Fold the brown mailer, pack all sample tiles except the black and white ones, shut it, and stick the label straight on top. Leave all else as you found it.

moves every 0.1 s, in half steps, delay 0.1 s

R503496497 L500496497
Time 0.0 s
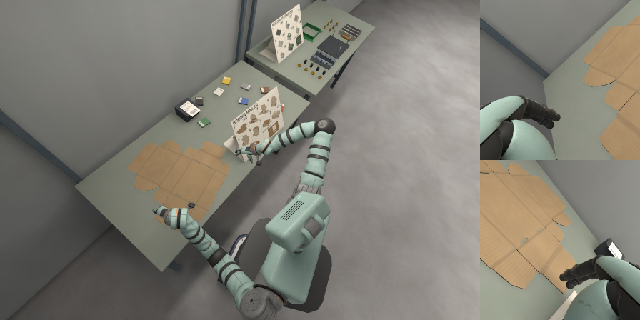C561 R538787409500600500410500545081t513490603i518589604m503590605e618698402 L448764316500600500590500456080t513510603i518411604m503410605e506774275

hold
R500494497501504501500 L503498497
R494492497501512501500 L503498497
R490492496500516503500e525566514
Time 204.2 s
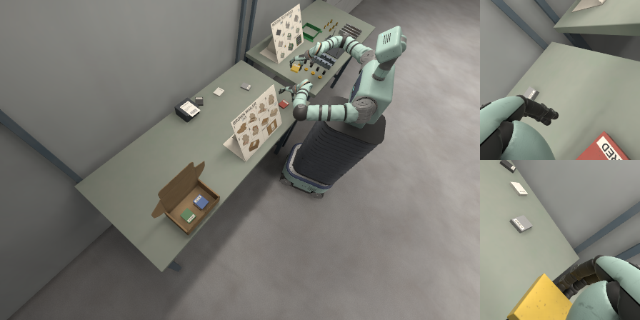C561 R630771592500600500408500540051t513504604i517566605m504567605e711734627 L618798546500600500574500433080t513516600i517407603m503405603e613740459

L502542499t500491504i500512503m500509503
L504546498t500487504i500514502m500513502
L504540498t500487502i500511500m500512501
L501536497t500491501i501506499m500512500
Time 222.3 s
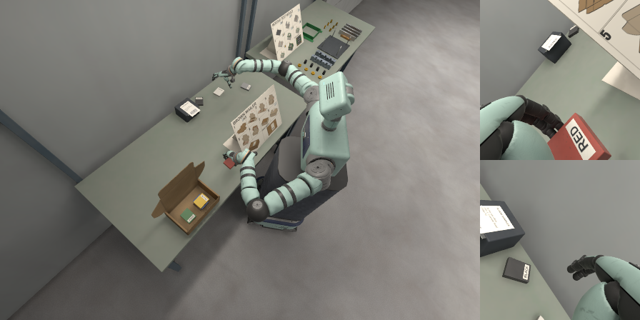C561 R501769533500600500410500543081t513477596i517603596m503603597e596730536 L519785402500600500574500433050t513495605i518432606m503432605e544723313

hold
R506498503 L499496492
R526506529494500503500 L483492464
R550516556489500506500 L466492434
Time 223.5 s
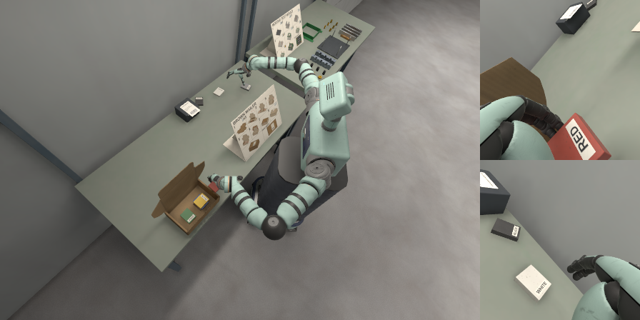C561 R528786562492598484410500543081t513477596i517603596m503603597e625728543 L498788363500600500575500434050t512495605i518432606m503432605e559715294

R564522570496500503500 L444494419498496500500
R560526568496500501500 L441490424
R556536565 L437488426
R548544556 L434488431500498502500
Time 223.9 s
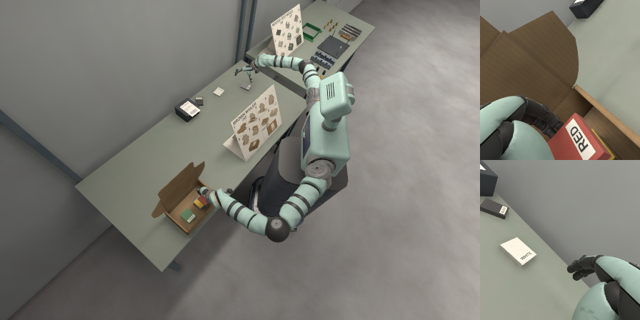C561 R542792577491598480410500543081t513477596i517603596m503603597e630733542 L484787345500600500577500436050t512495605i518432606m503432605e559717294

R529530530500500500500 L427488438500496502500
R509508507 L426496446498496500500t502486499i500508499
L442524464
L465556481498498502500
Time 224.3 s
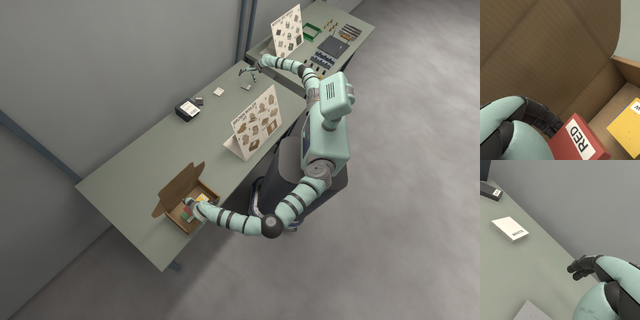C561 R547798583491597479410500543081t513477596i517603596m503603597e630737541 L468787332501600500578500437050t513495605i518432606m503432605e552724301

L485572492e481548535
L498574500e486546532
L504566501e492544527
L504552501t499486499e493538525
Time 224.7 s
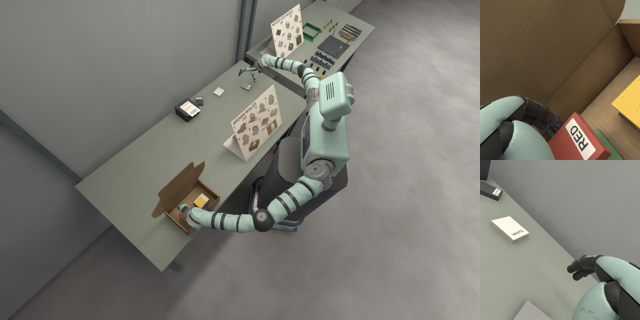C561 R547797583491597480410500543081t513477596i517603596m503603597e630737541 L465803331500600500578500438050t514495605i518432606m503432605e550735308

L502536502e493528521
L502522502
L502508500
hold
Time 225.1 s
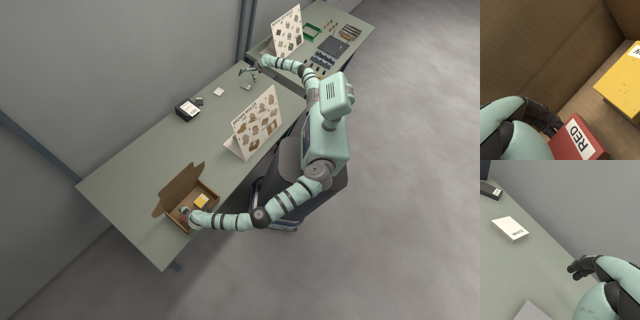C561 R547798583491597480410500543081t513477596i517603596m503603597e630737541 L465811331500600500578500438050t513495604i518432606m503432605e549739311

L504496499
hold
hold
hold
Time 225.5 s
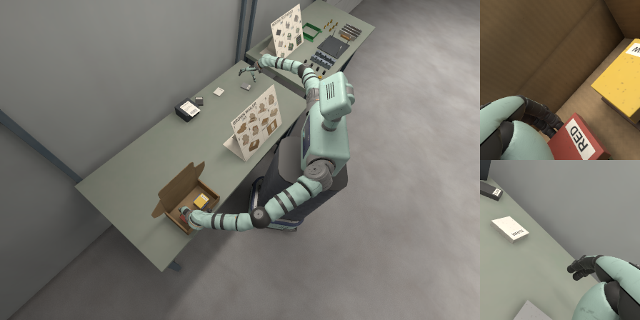C561 R547798583491597480410500543081t513477596i517603596m503603597e630737541 L465811331500600500578500438050t513495604i518432606m503432605e549739311

R502496500
R502494502
hold
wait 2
R506518497t500504503i500495504m500494504 Lt500493500i500504500m500503499
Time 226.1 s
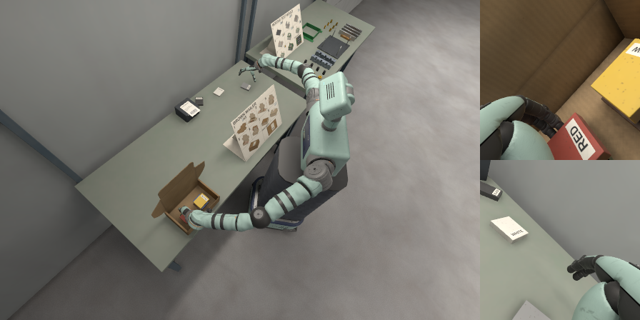C561 R547797583491597480410500543081t513477596i517603596m503603597e629737541 L465811331500600500578500438050t513495604i518432606m503432605e549739311

R506540497t500510506i500490507m500489507 L502492498t499500500i500501500m500501500
R506544497t500511506i501488507m500488507 L502482500t500501500i500499500m500499500
R506542497i500486506m500488504 L502472500t500501500i500498500m500498500
R504536497t500504502i500487504m500488502 L504452499t500501500i500497500m500497500
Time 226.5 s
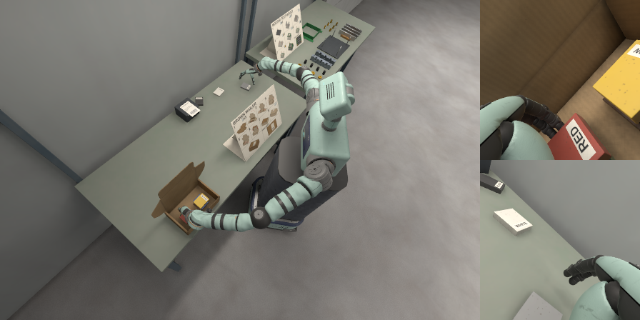C561 R548806583491597479410500543081t513486601i518592602m503592604e628743539 L465808331500600499578500438053t513497604i518431606m503431606e549737309

R502528498t500504502i500490502m500489501 L504430499502500500500t500503500i500495500m500495500
R502526498t500503502i500492501m500489501 L503418495502502500500t500508500i500489500m500489500
R502524498t500508502i500495500m500495500 L505414489502504500500t500512499i500485500m500485500
R502512500t500510501i500495500m500500499 L511424466500510498500t500512498i500487499m500485500
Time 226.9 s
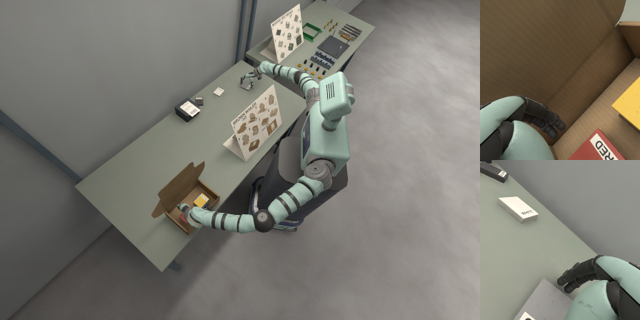C561 R548813583491597480410500543077t513490603i518579605m503579605e625748538 L465793330499600500578500437067t512502605i518422606m503423606e551727303

R502502500t500512501i500496500m500502500 L520436441500516498500t500506499i500492499
Rt500507500i500499500m500499500 L526446424502518500500e515480478
Rt500501501i500496501m500496501 L527452417502520500500
Rt500505502i500491501m500493500 L525452420500520500500
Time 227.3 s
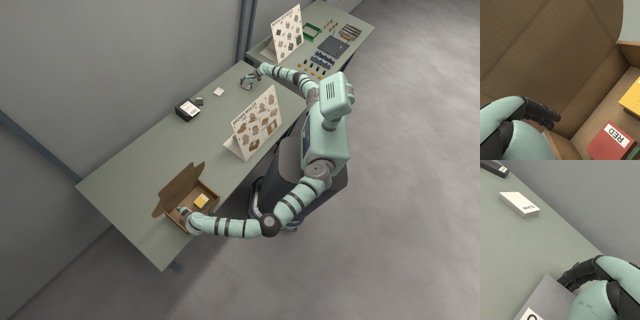C561 R548815583490597480410500543068t512499605i518578605m503579605e625749537 L469780317500600500570500428080t512511603i518413605m503411606e555722298

Rt501510503i500489501m500493500 L522454428500518500500e504502497
Rt501512502i500491500m500496500 L516470455e498506500
Rt501513502m500496500 L508490485e494504503
hold
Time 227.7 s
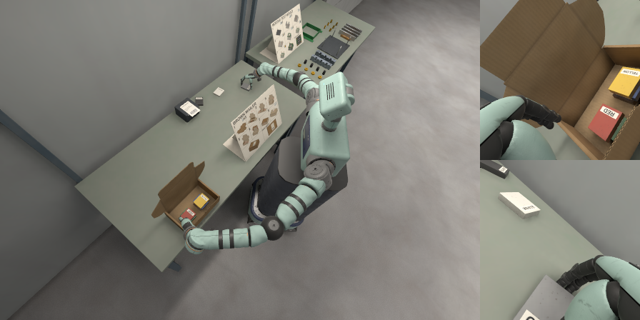C561 R548815583491598480410500543067t513497605i518575606m503576605e625749537 L473772305499600500562501422080t512510603i518413605m503410606e556722296

hold
hold
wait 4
R502476500
R500454498
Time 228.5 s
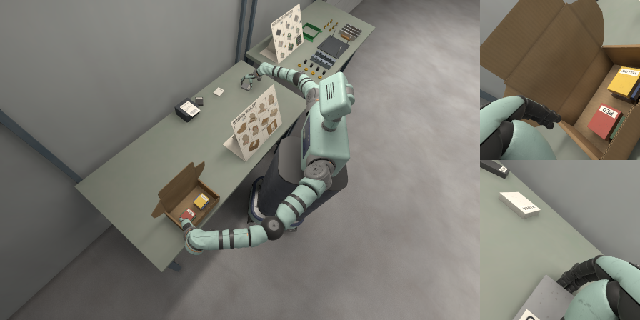C561 R548814583491597480410500543067t513497605i518576606m503576605e626747538 L473773305500600500562500422080t512510603i518413605m503410606e556722297

R492440487 L504498499
R484434474
R467436452
R452444432
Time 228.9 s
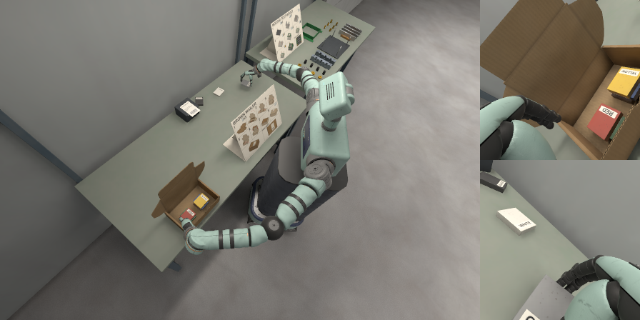C561 R545802579491598480410500543067t513497605i518576606m503576605e629738541 L473773305500600500562500422080t512510603i518413605m503410606e557722296

R445448423
R444450421
R446448421498498502500
R446446421
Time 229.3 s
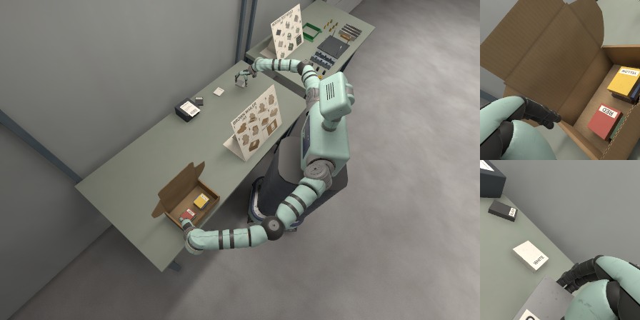C561 R532791562491598480410500543067t513497605i518576606m503576605e626730543 L473773305500600500562500422080t512510603i518413605m503410606e557722296

R448446420500498500500
R449444422500496500500 L502496500500502500500
R451444422
R451444422 L502498500500500500500
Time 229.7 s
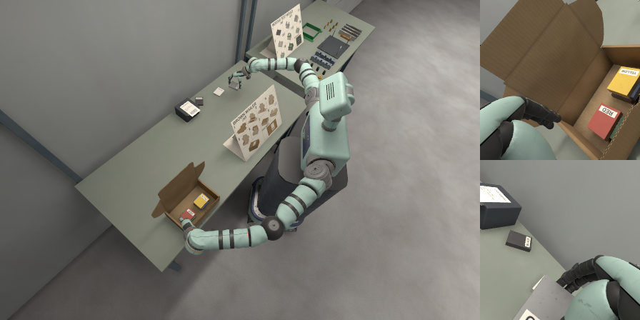C561 R520780545491598480409500541067t513497605i518576606m503576605e618728542 L473773305500600500562500421080t512510603i518413605m503410606e556722297

R451442422498498500500 L504498499
R452444420
R452444420498496502500
R452446420
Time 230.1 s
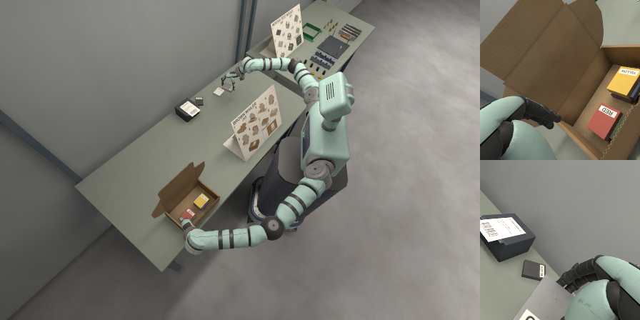C561 R509768527491598480408500540067t513497605i518576606m503576605e606728540 L473773305500600500562500421080t512510603i518413605m503410606e556722296

R452448418500498500500
R450450418500498500500
R450454418
R455460422500496502500
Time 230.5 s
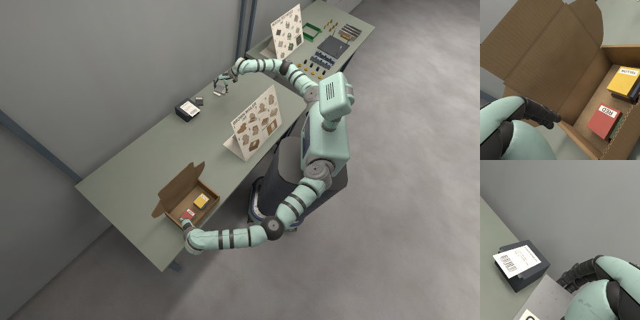C561 R497758509492597479408500538067t513497605i518576606m503576605e590728533 L473773305500600500562500421080t512510603i518413605m503410606e556722296

R475476451
R494490487
hold
R505496503
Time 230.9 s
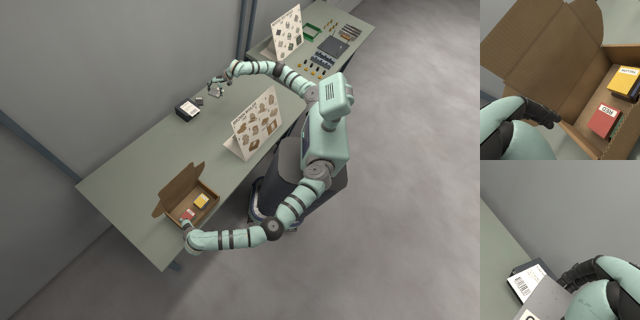C561 R491754500491598479407500537067t513497605i518576606m503576605e585728530 L472773305500600500562500421080t512510603i518413605m503410606e557722296

hold
hold
R502498502
hold
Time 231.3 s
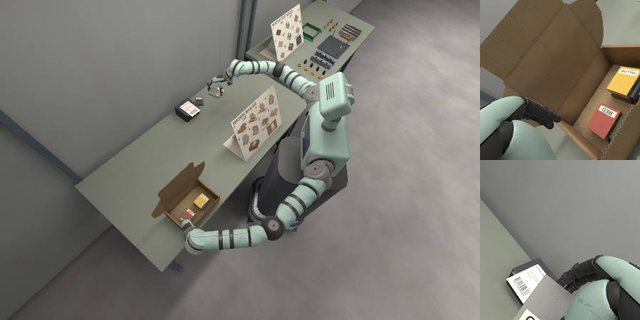C561 R492754500491597479407500537067t513497605i518576606m503576605e585728530 L473773305500600500562500421080t512510603i518413605m503410606e557722296

R504498501
hold
hold
hold
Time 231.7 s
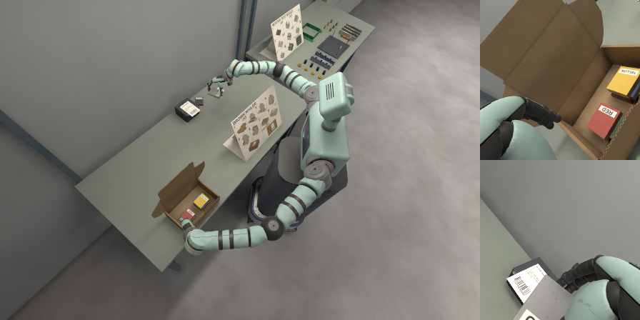C561 R492754500491597479407499537067t513497605i518576606m503576605e585728530 L473773305500600500562500421080t512510603i518413605m503410606e557722296

B500501499
B501506497
B501514493
B502521490
B503527487
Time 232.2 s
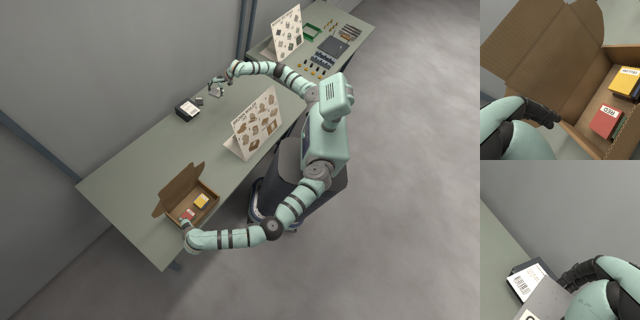C561 R492755500491597479408500538067t513497605i518576606m503576605e586728525 L470772304500600500561500420080t512510603i518413605m503410606e553722292

B503534483
B504540480
B505545477
B506551475
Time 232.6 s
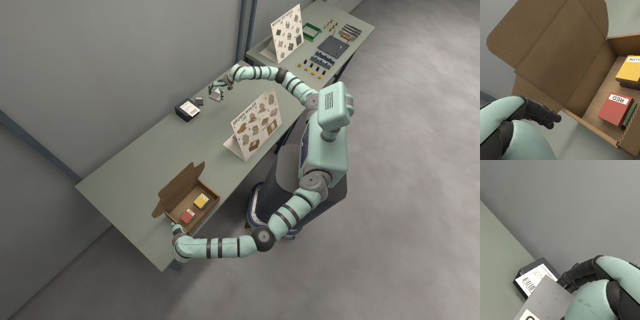C561 R494754491490597480410499543067t513497605i518576606m503576605e589728511 L461773297500600500556500417080t512510603i518413605m503410606e542722281

B507556473
B507560470
B507563468
B508565467
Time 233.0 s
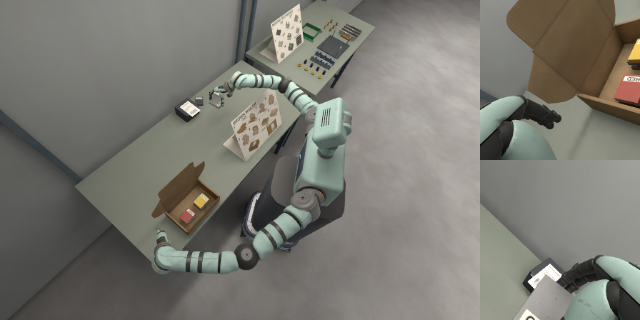C561 R494754478488597481414500551067t513497605i518576606m503576605e591728489 L444773288500600500548500413080t512510603i518413605m503410606e523722264

B508567466
R503496501499502498500 B508569466
R503496501 B509570466
R499496498500500500500 B509569465
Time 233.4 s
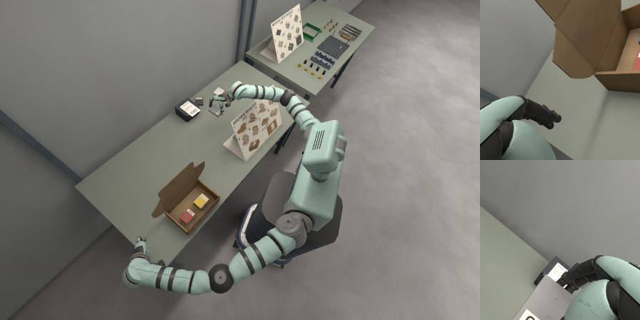C561 R495754463487597482420500561067t513497605i518576606m503576605e591728463 L424773279500600500539500408080t512510603i518413605m503410606e500722247

B508568465
B508567467
B508565468
B507562469
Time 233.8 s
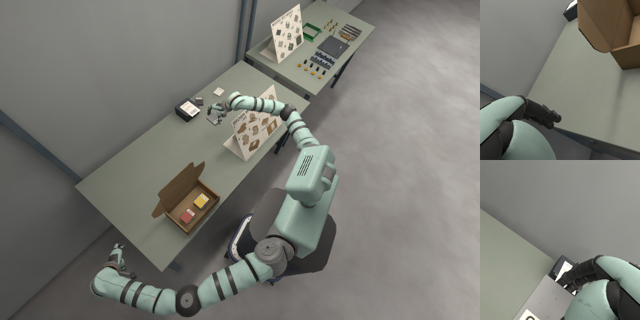C561 R492754447485597484427500569067t513497605i518576606m503576605e589728438 L403773272500600500529500404080t512510603i518413605m503410606e475722233

B506558471
B506553474
B506549476
B505544478
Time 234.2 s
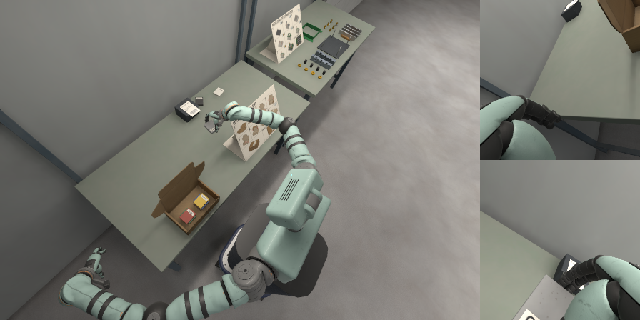C561 R489754435483597485433500575067t513497605i518576606m503576605e585728418 L385773268500600500520500402080t512510603i518413605m503410606e455722223

B504538481
B503531484
B503525487
B502518491
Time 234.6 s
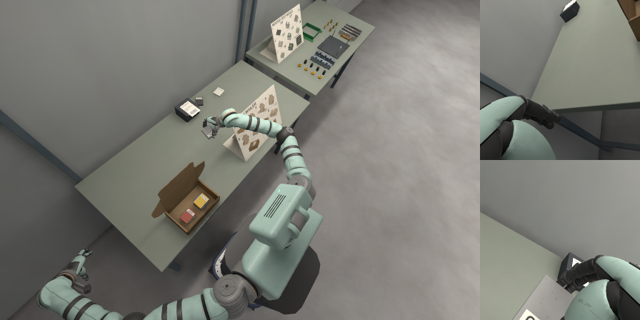C561 R487754427483598486438500578067t513497605i518576606m503576605e582728407 L374773267500600500515500401080t512510603i518413605m503410606e442722218

B501511495
hold
hold
hold
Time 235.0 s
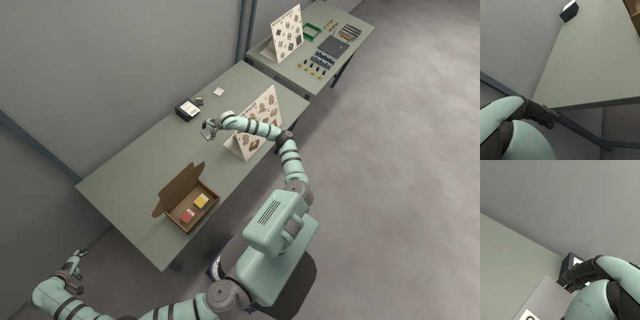C561 R486754426482597486439500579067t513497605i518576606m503576605e582728404 L371773267500600500514500401080t512510603i518413605m503410606e439722217

R509474463500498500500
R510454423500496500500
R515460406500496500500
R517476400500496500500
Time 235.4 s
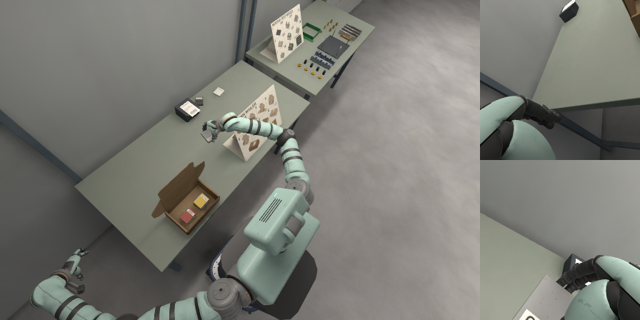C561 R488749416482597486438500578067t513497605i518576606m503576605e584724405 L371773267500600500514500401080t512510603i518413605m503410606e439722217

R519488398499496498500
R519496401497494500500
R517500400497494500500
R513504398499494498500
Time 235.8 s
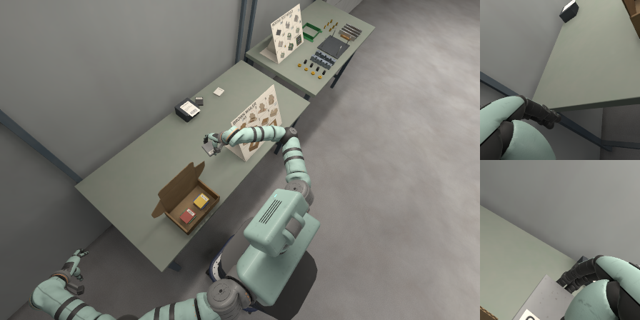C561 R491747393483597486435499576067t513497605i518576606m503576605e583721405 L371773267500600500514500401080t512510603i518413605m503410606e439722217

R511510397499494498500
R506514398497494500500
R501520398497494500500t501511502i499491500
R496526401500494500500
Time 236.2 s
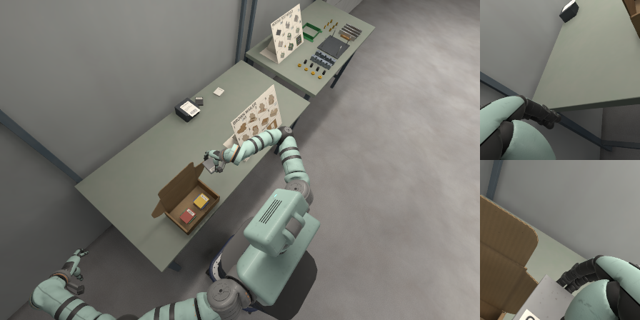C561 R493751371483597485432500573067t513497605i518576606m503576605e573722404 L371773267500600500514500401080t512510603i518413605m503410606e439722217

R488532407500494500500
R479538412499494498500e416534472
R471544418499494498500
R462550426498492501500
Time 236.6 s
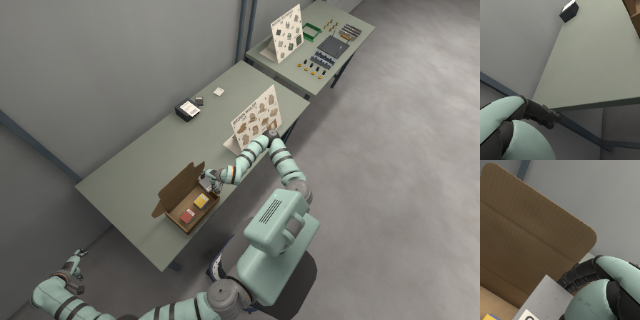C561 R489759350485598484429500570067t513496605i517575606m503576606e555728398 L371773267500600500514500401080t512510603i518413605m503410606e439722217

R453554435498492501500
R449558446498494501500
R445562457498494501500
R440566466500492503500
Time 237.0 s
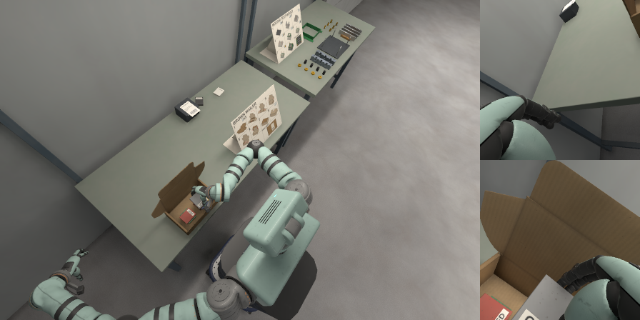C561 R477773336486598483425501567067t513496605i517575606m503576606e543739388 L371773267500600500514500401080t512510603i518413605m503410606e439722217

R443572476500492503500
R453578486498494501500
R475580497500496503500t499512501m501497499
R494578502
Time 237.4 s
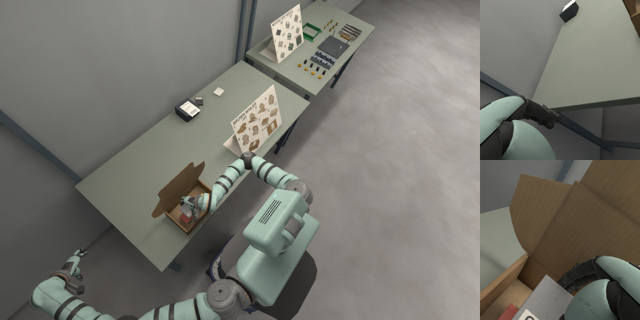C561 R465790331487598482422501563067t513496605i517575605m503576606e540750380 L371773267500600500514500401080t512510603i518413605m503410606e439722217

R502568503
R505554503e509520493
R504538502
R502522503
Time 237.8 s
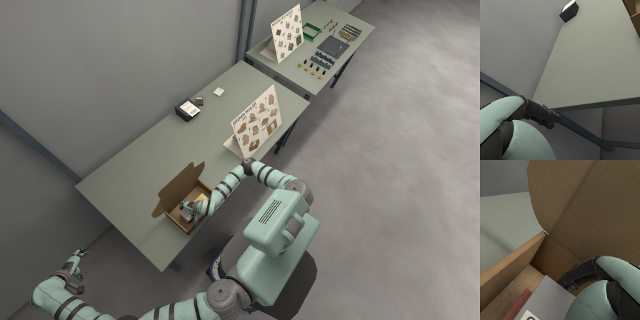C561 R465804331486597483422500562066t512497605i517575605m504576605e542755378 L371773267500600500514500401080t512510603i518413605m503410606e439722217

R502508503
R503500500500500500500
hold
hold
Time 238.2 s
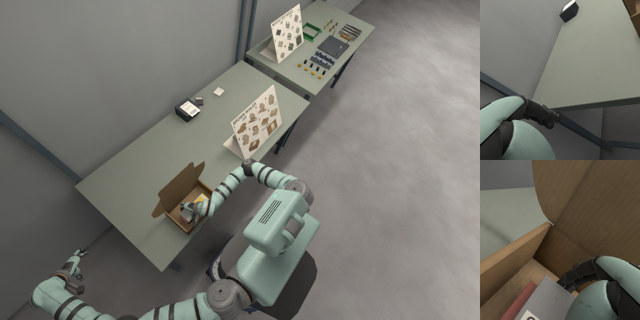C561 R465807331486597482422500562066t512497605i517575605m504576605e542756378 L371773267500600500514500401080t512510603i518413605m503410606e439722217

R503494500t501509502i500494500m500497500
R503490500t500503501i500498500m500499500
R503484500t500499500i500501500m500501500
R503474500i500501500m500502500
R501456502t500499500i500502500m500502500
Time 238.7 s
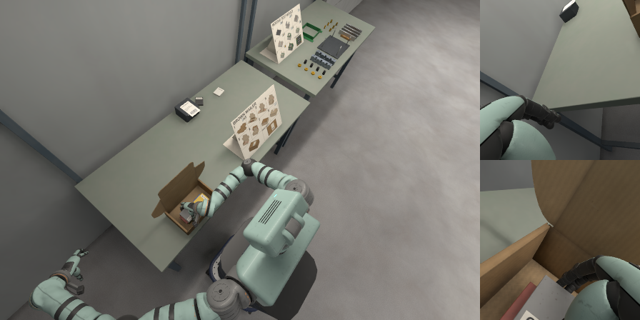C561 R465805331486597483422500562069t512495605i517576605m504577605e542755378 L371773267500600500514500401080t512510603i518413605m503410606e439722217

R503440500t500496499i500507500m500506500
R506434501501494502500t500492497i500511499m500512500e492468516
R511438501502488503500t501494498m500510500e497464522
R520450499502480503500t501497499i500505499
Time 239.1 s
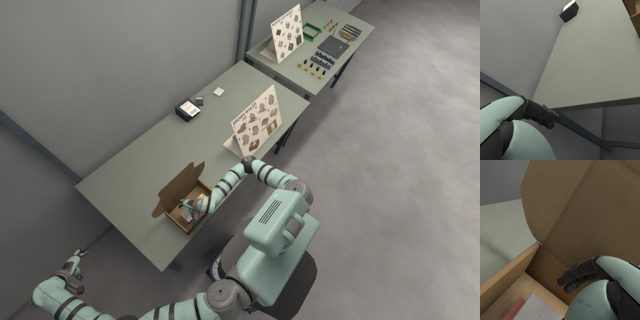C561 R465792332485597483420499560081t512491604i517585605m504586605e541749382 L371773267500600500514500401080t512510603i518413605m503410606e439722217

R527464502504472505500t501500500
R530470502503470508500
R528472500503472508500t500501500
R518482501504482505500
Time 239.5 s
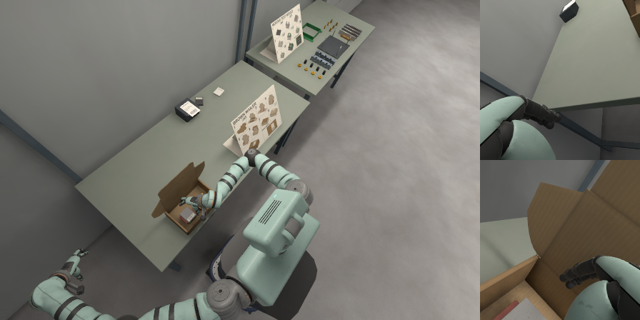C561 R471785332484597482410493542081t513490603i518588604m504589605e547744389 L371773267500600500514500401080t512510603i518413605m503410606e439722217

hold
hold
hold
R516490520502486503500t500508501m500497500 L533488520504516502500t500498501i500502501m500503500
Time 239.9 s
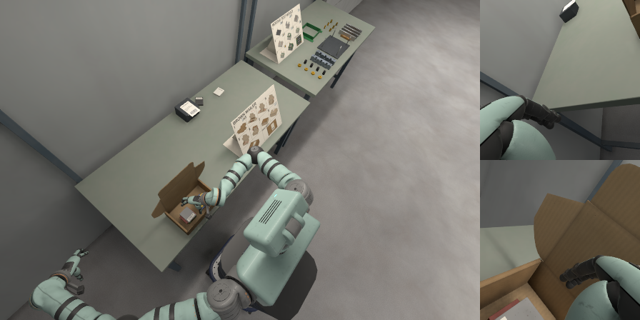C561 R472784332484597483408492537081t513490603i518588604m504589605e548744389 L371773267500600500514500401080t512510603i518413605m503410606e439722217

R529482540503470508500t500510501i500494501m500491500 L564478536508530501500t500492501i500508500m500508499
R534480547505466509500t499510501i500491501m500488500 L575474540510534500500t500489501i500510500m500511499
R533480548505466509500m500495500 L575476540510536500500t500493501i500503500m500499500
R530482548503466508500i500495500m500496500 L574480536510536500500t500495501i500499500m500500501
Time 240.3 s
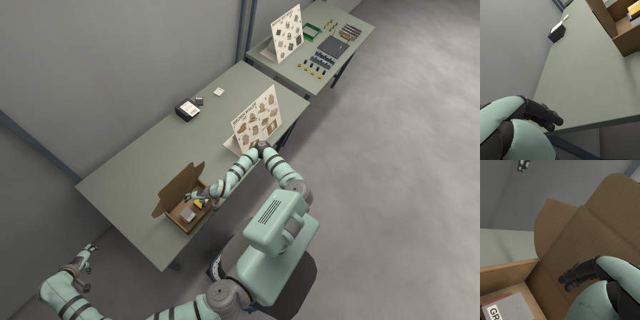C561 R477780340483597483402486517068t513500604i517581605m504579605e562737399 L383769274500600506492506400070t512503604i518422605m503419605e441721211

R528482545505464506500t500504500i500499500m500499500 L573480534512536499500t500503499i500501500m500503500
R526482543506464508500t500507500i500497500m500497500 L573480534512536499500t500501499m500504500
R526484546503466508500t501500500i500498500m500499500 L573482534510536500500t500499499m500504500
R526484546503466508500t500498500e540430515 L573484534510536500500t500496500i500501500m500503500
